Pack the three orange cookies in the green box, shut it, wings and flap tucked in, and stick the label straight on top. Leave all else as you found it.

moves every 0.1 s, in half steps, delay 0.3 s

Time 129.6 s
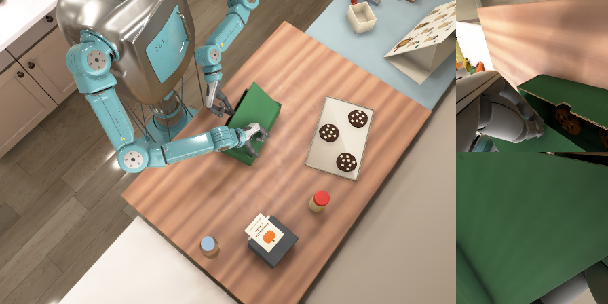C568 R524818385556578471546499589046t516505624i516589625m506544574e419770358 L494807413573557462564464568000t511458625i517450625m506456570e507770509

Lt504481492i503520491m500500497
Rt500499501 Lt504482493i503519492m500500497
R497506502496498493500i501501500 L502508499494498502500t503491496i501510496m500500497
R495506503490498485500 L502516499489494505500t504499499i502502499m500500497
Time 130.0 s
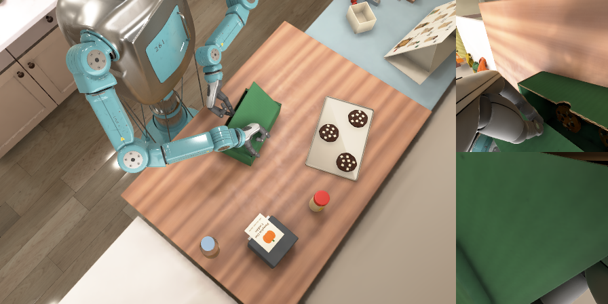C568 R524818385556578471546499589047t516505624i516590625m506544574e419770358 L495807413574556462562466571000t512457624i518448626m506457572e506771510

R492506503486500478500t499500500 L502522499484488508500t504499499m500500497
R495508503484500472500 L502526499479484512500t503499499i501502499
R495510503483500471500 L499520503479484512500
R493510504485498474500i500501501 L496510505479486509500t502496498i501505498
